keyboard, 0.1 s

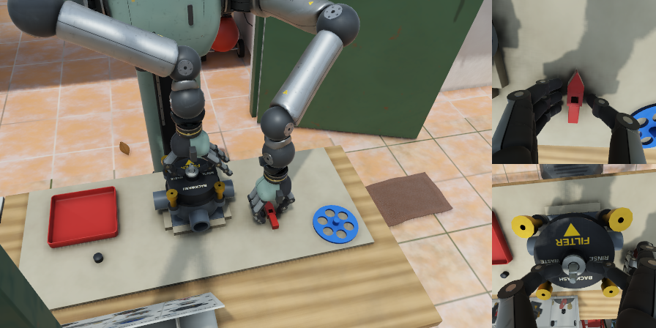R -104 780 692, -1 100 0, 97 1 25, 33, tips 0 -26 129, 23 95 135, 0 24 131, -23 93 137. L 108 897 665, 1 100 0, 97 -1 24, 37, tips 0 28 145, 23 -27 146, 0 -26 147, -23 -27 146. Base. Camera 930, 3 73 68, 100 -4 0

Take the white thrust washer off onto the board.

R> x15 index 0 -2 1 ring 0 -2 1 L> r5
